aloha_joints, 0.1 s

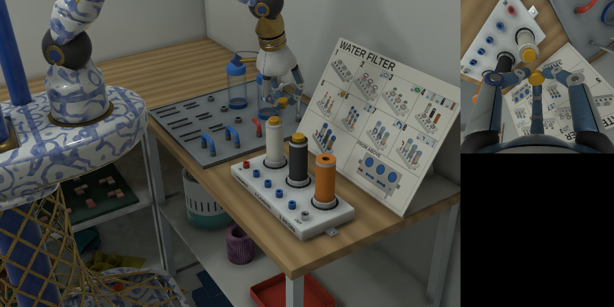R joints 43 29 7 100 10 45 -65, 479 -268 204, 20 8 -98, 91 35 21, 23, tips 0 -21 146, 16 9 146, -17 10 146. Torso joints 584. Base. Camera -135 -1278 782, 36 77 -52, 89 -45 -6
[0.754, 0.499, 0.122, 1.750, 0.173, 0.790, -1.127, 0.16, 0.000, -0.021, 0.146, 0.016, 0.009, 0.146, -0.017, 0.010, 0.146, 0.584, 0.000, 0.000, 0.000]

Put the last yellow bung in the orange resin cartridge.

[0.833, 0.586, 0.114, 1.600, 0.169, 0.873, -1.223, 0.06, 0.000, -0.012, 0.143, 0.008, 0.004, 0.142, -0.009, 0.003, 0.142, 0.584, 0.000, 0.000, 0.000]
